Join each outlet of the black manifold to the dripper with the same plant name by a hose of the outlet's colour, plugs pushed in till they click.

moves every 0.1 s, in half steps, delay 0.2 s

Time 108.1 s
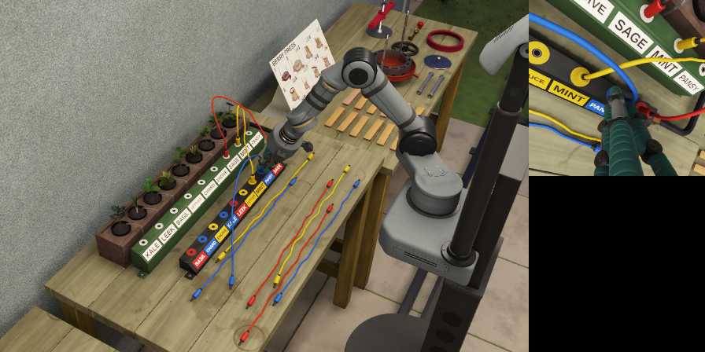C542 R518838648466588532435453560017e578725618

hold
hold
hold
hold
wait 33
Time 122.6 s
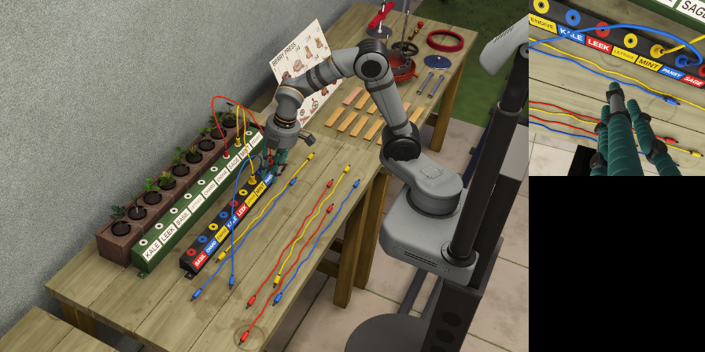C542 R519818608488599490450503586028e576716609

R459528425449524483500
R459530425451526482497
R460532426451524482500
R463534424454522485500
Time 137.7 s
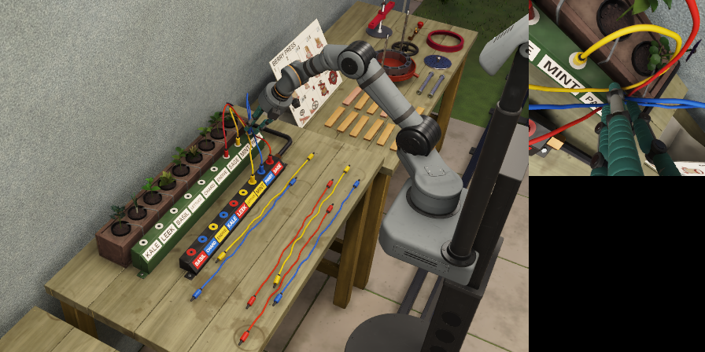C542 R509828690457587524425451544027e581733643

R529452483500496496500
R543448478501492490500
R558448469504488484500
R569452460506486478500
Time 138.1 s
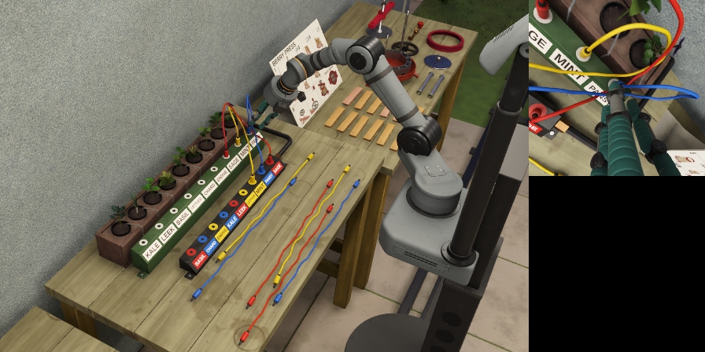C542 R515818686459588524422453541027e588725639

R578462450507480473500
R582476446509476467500
R574488441508474463500
R561500434509472460500
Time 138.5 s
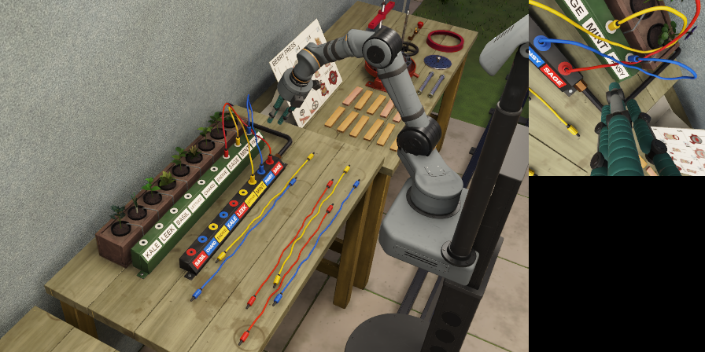C542 R532810676472593524410466527027e597715630

R548510431510472457500
R536518426512470456500
R526524425512470456500
R520528423512468456500
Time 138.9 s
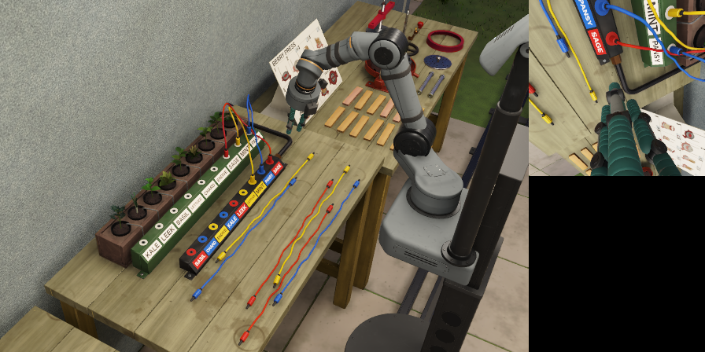C542 R543811661495596528400494504027e595712621

R517530421513468455500
R516530419513468455500
R517530421512470456500
R518530420512470456500
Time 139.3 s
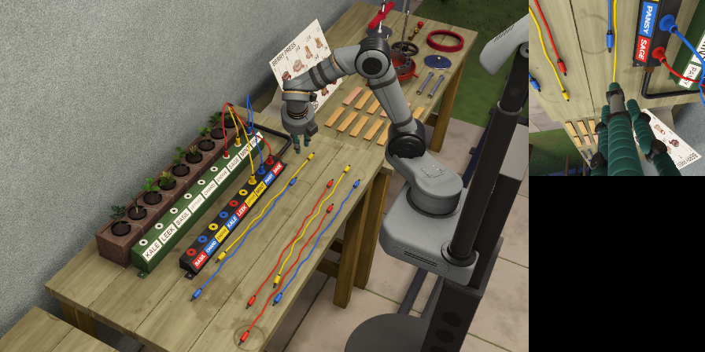C542 R547817644518590539406527481027e581715610

R518530420512468456500
R518532420512468456500e425548419
R518532423511470459500
R520534423509472460500
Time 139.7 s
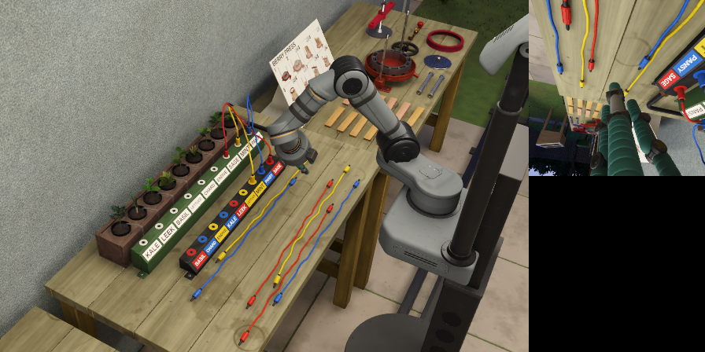C542 R551824626535577553427558464027e564723593

R523538429508474463500
R526544437509476467500
R529546446507478473500
R531548454505482476500
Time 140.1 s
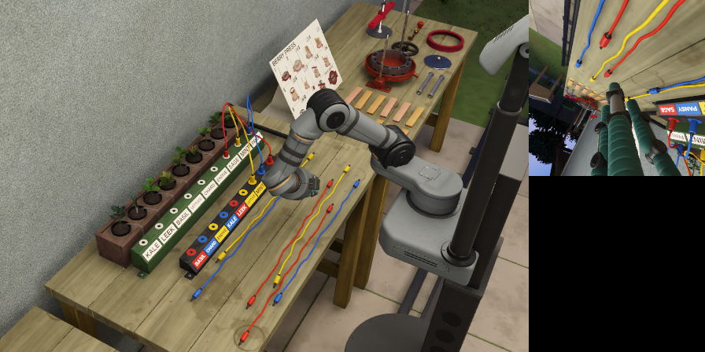C542 R556832611542561567455579457027e551736572

R529544462503488482500
R523538473502492487500
R518528483499494491500
R512518489499496494500
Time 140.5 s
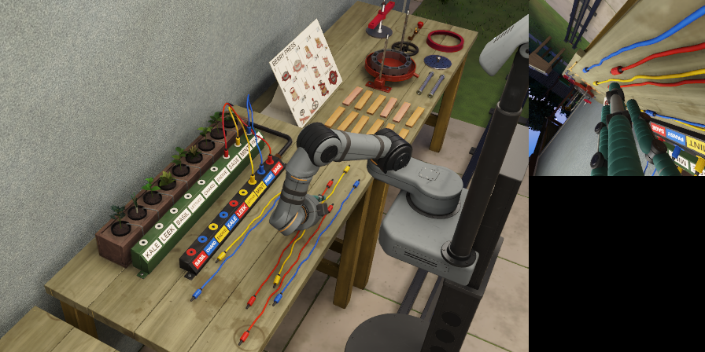C542 R562841602543551575472586457027e547748557

hold
R502502499
hold
hold
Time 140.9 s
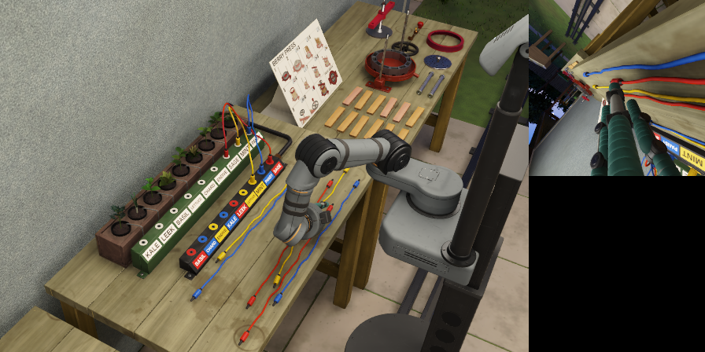C542 R564844601543550575475587456027e547751554

R501502506
R506504515
R513508527502500499500
R517512534
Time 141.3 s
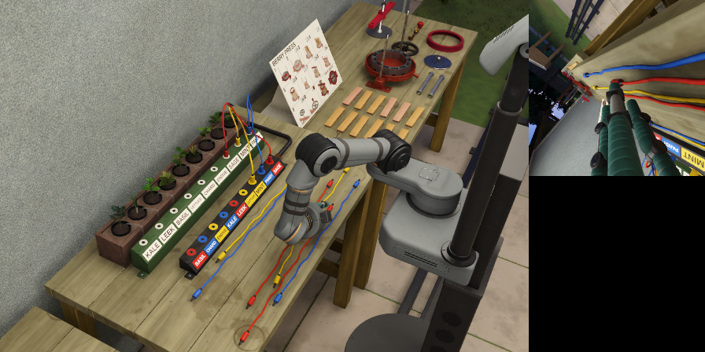C542 R564844602543550575475586456027e547751555

R516516532
R516518528
R511518519
R507518512
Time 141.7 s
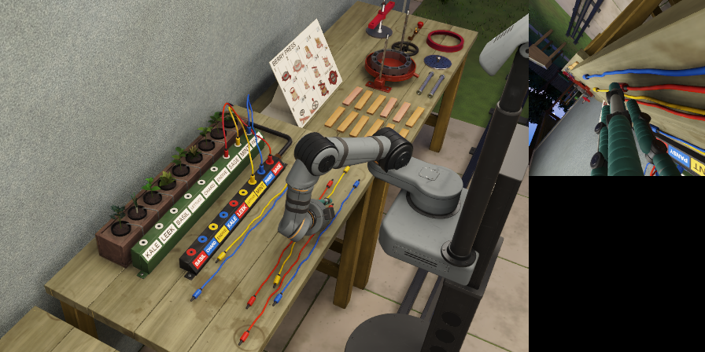C542 R568848609543549575476587457027e546753559

R504514507
R502508503500500500479
R501508502
R501510502
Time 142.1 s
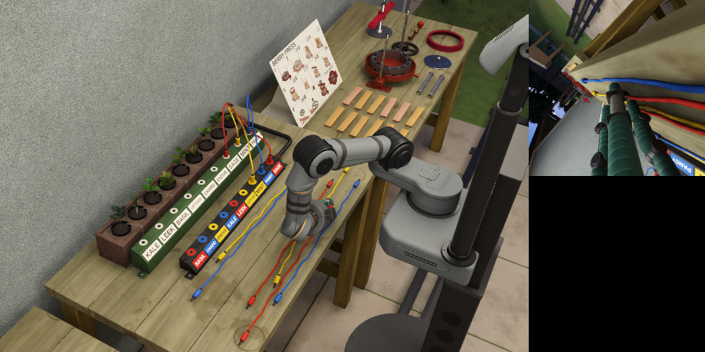C542 R569850611543549576476587457027e545756559

Re506508506
hold
hold
hold
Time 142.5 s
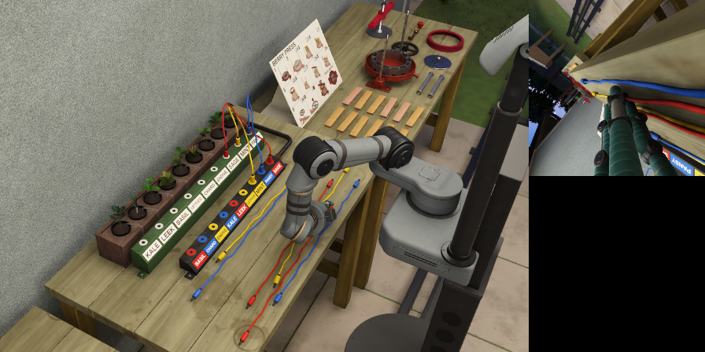C542 R569851611543549576476587458017e546757560

hold
hold
hold
hold
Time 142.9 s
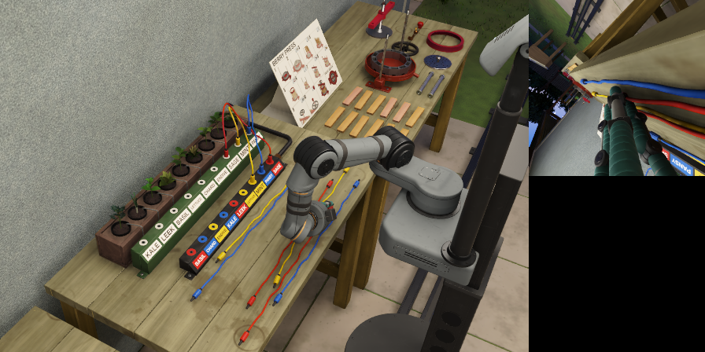C542 R569851611543549576476587458016e546757560

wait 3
R500496504499500503500
R499488505
R493476504497504506500
R484466500497510511500
R472460500495516519500
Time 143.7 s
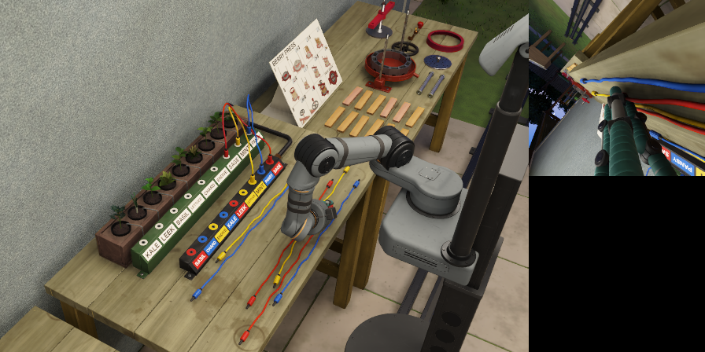C542 R569849612543550575474586457016e547752562

R459456501494520526500
R445458502491524533500
R437462502490528538500
R429466504490532543500
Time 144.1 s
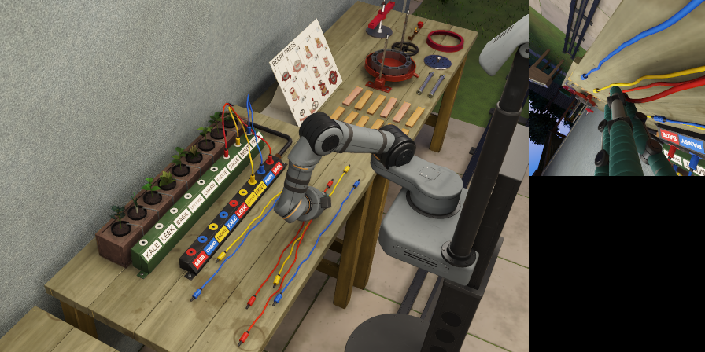C542 R562840611543561567454578457016e551738573

R426468504488532544500
R428470503488532544500
R429470502488532544500
R432470502488532544500
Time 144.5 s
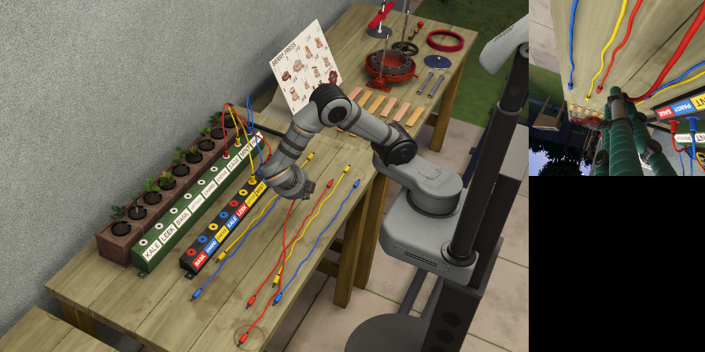C542 R546832612534579551423554467016e558728586

R432470502487532545500
R432472502488532546500
R434474501488532546500
R436478498487532545500
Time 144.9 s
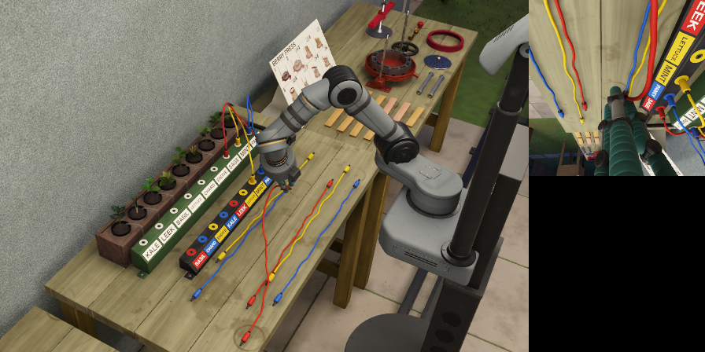C542 R531826613516592536404522486016e566722595

R437482495487532545500
R438490492487532545500
R440496488487532545500
R444504486488532544500
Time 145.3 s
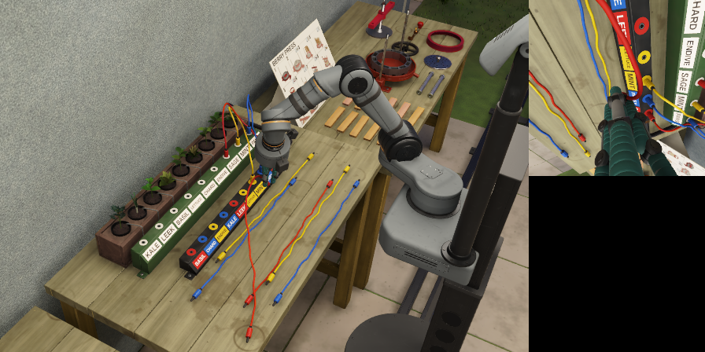C542 R516821612491596527401488510016e573719599

R444512484489530541500e513516502
R450524485490524534500
R457532490491518528500
R468536493493512520500
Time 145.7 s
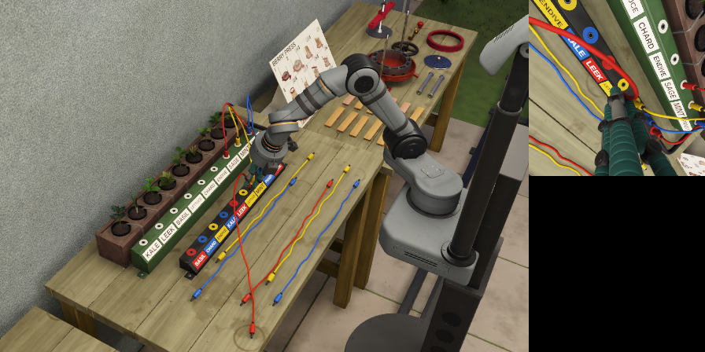C542 R504823610467591524415460535016e575722600

R478534494495508512500
R486528499499504505500
R494522501
R498512504
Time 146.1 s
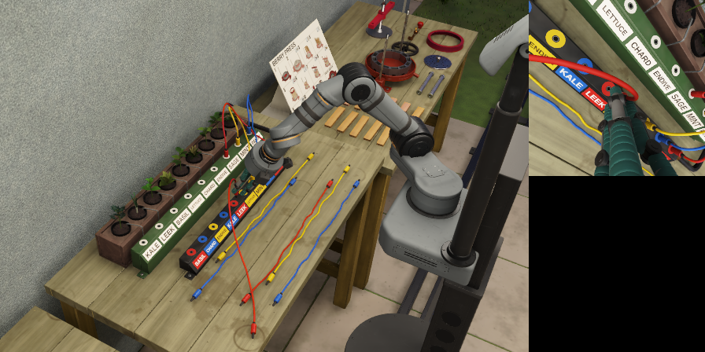C542 R497830608458588524424452544016e572728599

hold
hold
hold
hold
